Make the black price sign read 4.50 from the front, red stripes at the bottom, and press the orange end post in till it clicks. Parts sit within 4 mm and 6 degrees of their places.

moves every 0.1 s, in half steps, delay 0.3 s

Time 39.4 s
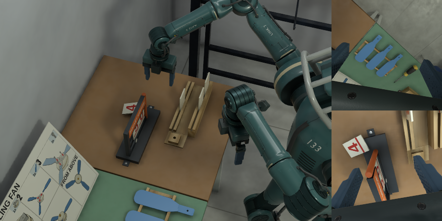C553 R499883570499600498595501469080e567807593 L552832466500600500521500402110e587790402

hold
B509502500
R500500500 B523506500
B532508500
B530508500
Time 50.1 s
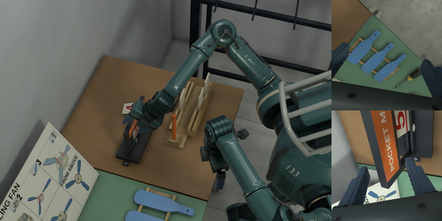C553 R474897529448585514582553478056e549826575 L540857460500600500521500402110e576815396

hold
R501502502e497510508
hold
hold
hold
R484526504500496500500
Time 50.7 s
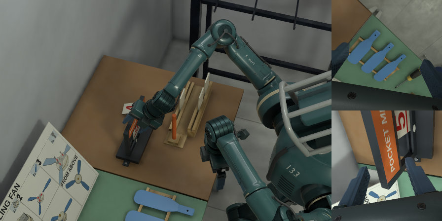C553 R474897529448585514582553478056e549827576 L540857460500600500521500402110e576815396

R469554509500492500500
R468560512
R472548510
R475542508
R478538509500498500500
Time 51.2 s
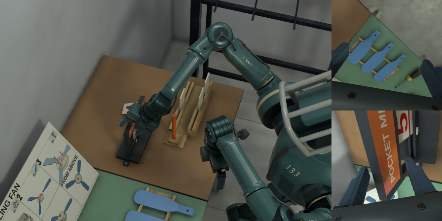C553 R470905531448585512582553481056e547830576 L540857460500600500521500402110e576815396

R489524513
R499508516
R507500519
R507498519
R504500512
